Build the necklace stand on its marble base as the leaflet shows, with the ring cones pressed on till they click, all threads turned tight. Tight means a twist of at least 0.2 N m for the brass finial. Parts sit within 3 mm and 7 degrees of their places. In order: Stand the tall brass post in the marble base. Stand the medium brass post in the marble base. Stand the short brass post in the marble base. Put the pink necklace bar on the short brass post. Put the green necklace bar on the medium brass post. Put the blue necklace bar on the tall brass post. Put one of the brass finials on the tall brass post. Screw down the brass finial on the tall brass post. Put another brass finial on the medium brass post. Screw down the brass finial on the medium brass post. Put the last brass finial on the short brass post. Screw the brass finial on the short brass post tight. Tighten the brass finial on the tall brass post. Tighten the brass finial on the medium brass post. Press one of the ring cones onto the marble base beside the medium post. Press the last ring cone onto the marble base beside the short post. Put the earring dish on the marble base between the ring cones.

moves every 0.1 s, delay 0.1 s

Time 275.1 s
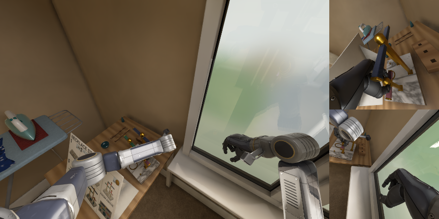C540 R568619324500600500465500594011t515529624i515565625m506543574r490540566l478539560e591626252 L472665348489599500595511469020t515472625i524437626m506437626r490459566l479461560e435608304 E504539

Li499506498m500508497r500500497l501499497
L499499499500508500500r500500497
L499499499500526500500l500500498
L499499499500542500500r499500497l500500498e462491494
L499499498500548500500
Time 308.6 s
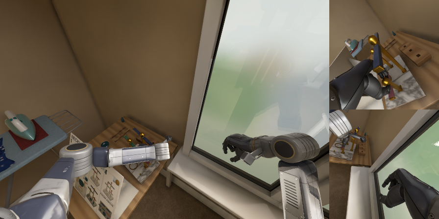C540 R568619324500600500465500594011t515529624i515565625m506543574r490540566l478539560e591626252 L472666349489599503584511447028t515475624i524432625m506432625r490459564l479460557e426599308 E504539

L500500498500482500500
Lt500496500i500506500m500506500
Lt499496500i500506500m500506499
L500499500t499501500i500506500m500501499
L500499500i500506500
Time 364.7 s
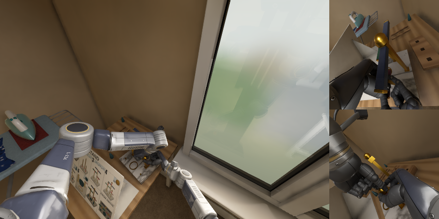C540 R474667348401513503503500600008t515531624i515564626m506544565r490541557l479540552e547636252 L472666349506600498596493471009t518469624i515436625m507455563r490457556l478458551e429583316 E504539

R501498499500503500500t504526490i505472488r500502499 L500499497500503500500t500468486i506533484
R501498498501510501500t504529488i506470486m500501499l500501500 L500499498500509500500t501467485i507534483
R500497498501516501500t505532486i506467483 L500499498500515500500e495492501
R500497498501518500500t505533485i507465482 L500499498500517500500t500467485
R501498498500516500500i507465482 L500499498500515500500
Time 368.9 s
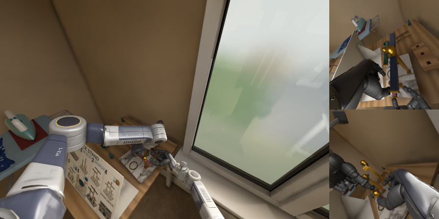C540 R485666348401512506506500600021t515521624i515572625m507543574r490540566l479539559e550637247 L472655349507600498595493470021t515479625i515428625m506457574r490460566l479461560e426576317 E504539

L500499499
hold
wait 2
R508494505500498500500 L499488505503497499500
R516487512500496499500 L498476511506494498500
R519477520500494498500 L496465517509491498500
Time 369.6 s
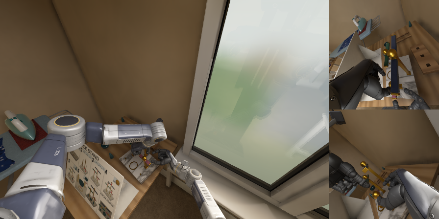C540 R487664349401512504504500600021t515521624i515572625m507543574r490540566l479539559e550636248 L471651351507600501596493472021t515479625i515428625m506457574r490460566l479461560e426575317 E504539

R517470526500492497500 L495458520511489498500e495479501
R506465529500491496500 L495455522513489498500e496478501
R493463529500491496500 L496458521512489498500e498480501
R482463526500492497500 L497473516509492499500
R477466522501494498500 L499488511505495500500
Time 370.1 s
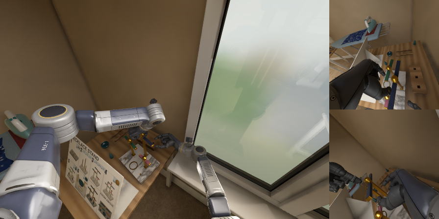C540 R490649362402518490490500600021t515521624i515572625m507543574r490540566l479539559e549633264 L469631362509597521599493488021t515479625i515428625m506457574r490460566l479461560e423565317 E504539

R479475516501496498500 L500497506503498500500
R485483510500497498500
R492490505500498499500
R497494501 L501499499500499500500
hold
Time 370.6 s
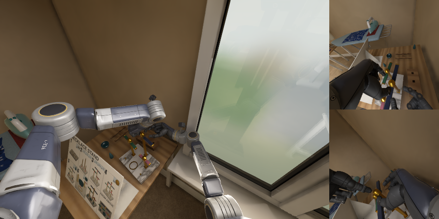C540 R481637370404521482482500598021t515521624i515572625m507543574r490540566l479539559e547626276 L469628365508596527600493493021t515479625i515428625m506457574r490460566l479461560e424564317 E504539

hold
hold
hold
R500499499
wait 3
R491502498 L501509502
R480504496 L503519505t500498500i500501500
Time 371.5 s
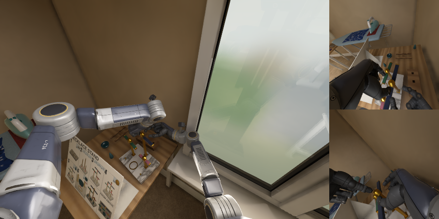C540 R481637370404521482482500598021t515521624i515572625m507543574r490540566l479539559e547626276 L469628365508596527600493493021t515479625i515428625m506457574r490460566l479461560e424564317 E504539

R476505495t500506499i500494499m500501500r500500499 L503522506t500499500
R480504495t500502500i500499500r500501500 L502519505
R488502496t501508499i501493499m500500499r500501499l500500499 L501511502i500501500
Rt500498501i500502501m500500501r500500501l500499500 L501503500t500495500i500504500
Lt500495500i500505500
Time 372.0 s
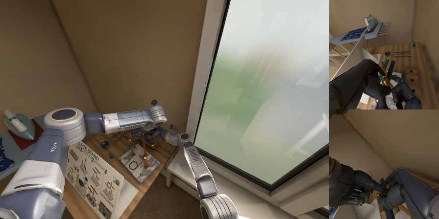C540 R471639369404521482482500598016t515525624i516568625m507544573r490540566l479539559e544626276 L470638368508596526600493493020t515477625i515428625m506457574r490460566l479461560e427570318 E504539

Rl500500501 Lt501495500i500505500
Lt500495500i500505500
Lt500495500i500505500
Lt500495498i500506498
R501499499 Lt502481493i503520493m500500498r500500498l500500498
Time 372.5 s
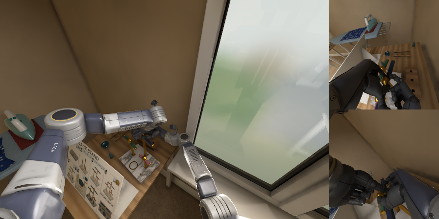C540 R471639369404521482482500598019t515523625i515571626m507544575r490540567l479539560e543626276 L470638369508596527600493493011t515471625i515433626m506457574r490460566l479461560e427570318 E504539

Lt504468486i506532486m500500497r500500497l501500497
Lt505464483i507534483m500500497r500500497
Li507535483m500500497r500500497l501499497
Lm500500497r500500497
Lm500500497r500500497l500500498
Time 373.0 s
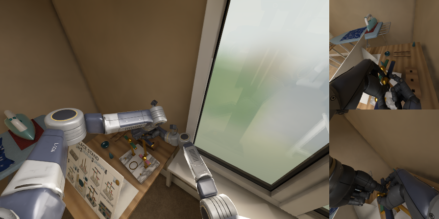C540 R471639369404521482482500598019t515523625i515571626m507544575r490540567l479539560e543626276 L470638368508596526600493493008t515469624i515436625m506457570r490460562l479460556e427570318 E504539

Lt504465484m500500497r500500497l500500498
hold
Lm500500497r500499497l500499498
L501499499
hold
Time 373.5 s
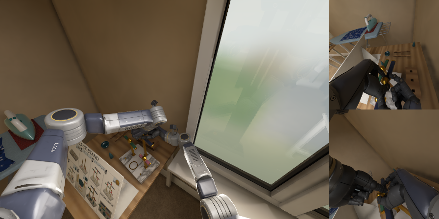C540 R471639369404521482482500598019t515523625i515571626m507544575r490540567l479539560e543626276 L470638368508596527600493493008t515469624i515436625m506456566r491460558l479460553e427570318 E504539

Rt500506500i500495500 Lm500499498r499499499l500499499
Ri500494500 L501499498
Rt500506500i500494500
Rt500501500i500494500 Lr500498499l500500499
Rt500501499i500497499
